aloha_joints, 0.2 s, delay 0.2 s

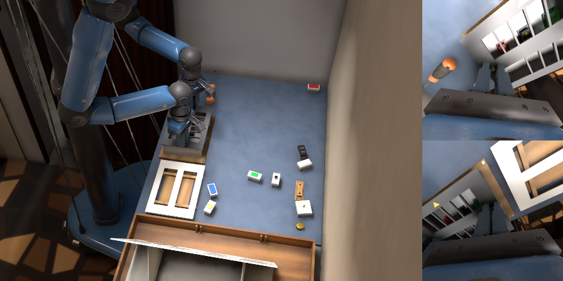R joints -17 -31 119 0 -88 -128, 236 -167 899, 0 0 -100, -57 -82 0, 8. L joints -47 -10 104 0 -94 168, 281 0 900, 0 1 -100, -86 -52 0, 15. Torso joints 833. Base. Camera 237 -1322 2214, 6 66 -75, 100 -8 0
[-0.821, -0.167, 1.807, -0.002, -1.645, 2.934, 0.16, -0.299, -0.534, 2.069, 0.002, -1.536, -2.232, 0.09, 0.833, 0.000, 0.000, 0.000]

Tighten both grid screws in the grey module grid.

[-0.822, -0.169, 1.808, -0.004, -1.640, 2.920, 0.00, -0.298, -0.533, 2.070, 0.002, -1.537, -2.223, 0.00, 0.833, 0.000, 0.000, 0.000]
